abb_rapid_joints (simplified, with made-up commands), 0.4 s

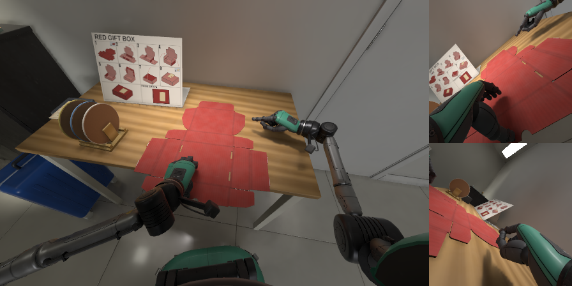R joints 26 24 12 73 96 -69 -81, 590 -285 789, 42 52 -74, 47 57 67, 0, tips 33 78 95, 28 106 124, 5 41 64, -10 37 58, -22 37 55. L joints 34 42 -68 137 -6 -79 63, 380 31 785, 20 -5 -98, -94 25 -21, 84, tips 15 3 124, 21 -96 125, 4 -96 125, -12 -97 122, -28 -97 106. Torso joints 203. Base. Camera 158 -11 1245, 63 -9 -78, -12 -99 2
T_ROB_R: MoveAbsJ [25.6,24.3,11.7,72.5,96.5,-69.5,-81.4], v10, fine, tool0;
T_ROB_R: g_MoveTo 0.0;
T_ROB_R: Set_thumb [33.0,78.2,94.7];
T_ROB_R: Set_index [28.4,105.7,124.2];
T_ROB_R: Set_middle [5.1,40.6,64.1];
T_ROB_R: Set_ring [-9.8,37.3,58.3];
T_ROB_R: Set_little [-22.1,36.8,55.1];
T_ROB_L: MoveAbsJ [33.6,42.2,-67.7,137.0,-5.6,-79.4,63.0], v10, fine, tool0;
T_ROB_L: g_MoveTo 83.6;
T_ROB_L: Set_thumb [14.9,2.6,124.4];
T_ROB_L: Set_index [20.9,-95.9,125.4];
T_ROB_L: Set_middle [3.9,-96.1,125.2];
T_ROB_L: Set_ring [-12.4,-96.7,121.6];
T_ROB_L: Set_little [-28.1,-96.7,105.8];
Set_torso [203.0];
Set_base [0.0,0.0,0.0];

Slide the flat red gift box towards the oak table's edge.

T_ROB_R: MoveAbsJ [29.2,22.2,9.4,64.1,96.7,-71.4,-88.2], v100, fine, tool0;
T_ROB_R: Set_thumb [32.2,77.9,94.0];
T_ROB_R: Set_index [28.4,109.2,121.2];
T_ROB_R: Set_middle [5.1,40.6,64.0];
T_ROB_R: Set_ring [-9.7,37.3,59.1];
T_ROB_R: Set_little [-22.1,37.8,54.5];
T_ROB_L: MoveAbsJ [29.1,45.2,-73.1,135.5,-24.2,-71.6,71.4], v60, fine, tool0;
T_ROB_L: g_MoveTo 83.3;
T_ROB_L: Set_thumb [15.0,2.2,124.1];
T_ROB_L: Set_index [20.9,-95.8,124.9];
T_ROB_L: Set_middle [3.9,-96.5,125.2];
T_ROB_L: Set_ring [-12.4,-97.3,121.6];
T_ROB_L: Set_little [-28.1,-97.6,105.9];
Set_base [-0.1,0.0,0.0];
